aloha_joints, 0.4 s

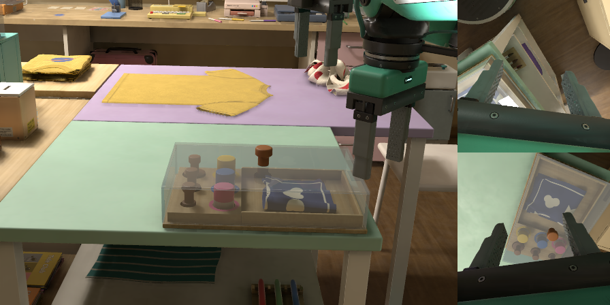R joints 105 43 -75 124 -66 104 -118, 412 -152 237, 0 -1 -100, -41 91 0, 70. L joints 118 40 -101 132 111 -82 41, 388 128 160, 0 0 -100, 73 68 0, 74. Torso joints 468. Base. Camera 640 801 424, -9 -93 -35, -100 8 2
[2.064, 0.705, -1.765, 2.303, 1.934, -1.429, 0.715, 0.67, 1.832, 0.743, -1.315, 2.170, -1.157, 1.813, -2.064, 0.64, 0.468, 0.000, 0.000, 0.000]

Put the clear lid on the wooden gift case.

done
